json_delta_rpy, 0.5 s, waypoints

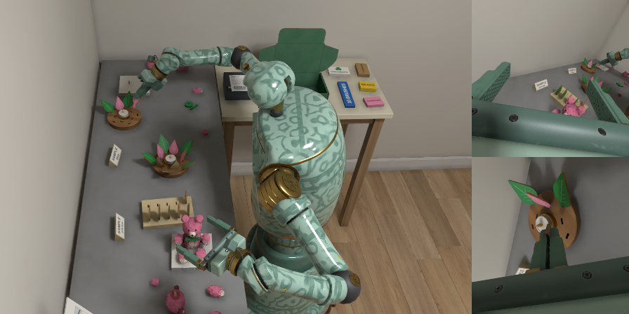R 627 -399 97, 62 18 -77, -53 -63 -57, 2. L 329 423 292, 80 -59 -8, -59 -81 5, 110. Base. Camera 276 1243 1363, -3 -72 -69, -100 -3 7

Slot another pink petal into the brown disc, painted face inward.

{"right": {"position": {"x": 4.3, "y": 2.4, "z": -15.9}, "rotation": {"roll": 0.0, "pitch": -0.1, "yaw": -0.1}, "grip": 0.00}, "left": {"position": {"x": 0.1, "y": 0.3, "z": -0.1}}, "base": {"forward": 0.1, "left": 0.0, "turn_left": 0.0}}
